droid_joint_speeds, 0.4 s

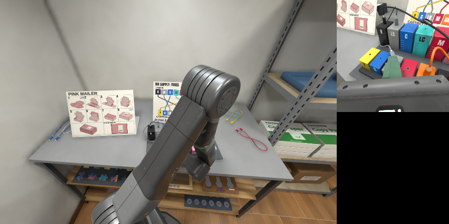R joints 92 49 109 84 70 -156, 252 -332 72, 93 -6 -35, -6 -100 0, 0. Torso joints 427. Base. Head -38 39. Camera -102 -55 680, 62 -48 -62, -61 -79 0

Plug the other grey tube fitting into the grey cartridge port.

[0.00, -0.03, 0.00, -0.01, 0.00, 0.02, 1.00, 0.001, 0.000, 0.000, 0.000, 0.00, 0.00]
